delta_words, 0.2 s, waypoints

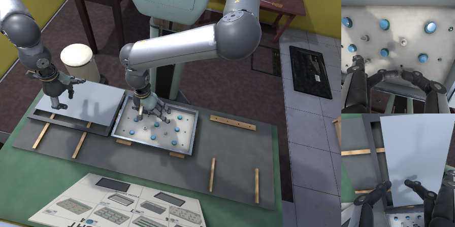R -327 662 387, 0 100 0, 21 0 98, 28, tips 0 -24 145, 23 101 131, 0 22 147, -23 101 131. L -13 723 380, 17 98 -4, -96 18 20, 8, tips 0 16 129, 23 -84 143, 0 -10 131, -23 -78 145. Base. Camera 1608, 9 88 47, 99 -11 0

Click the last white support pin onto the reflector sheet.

R right 0 tipaway 0t500500500i500503498m500500500r500503497 L right 1 down 13 tipaway 0 close 8t500494496i500495496m500510494r500500500 B500500500
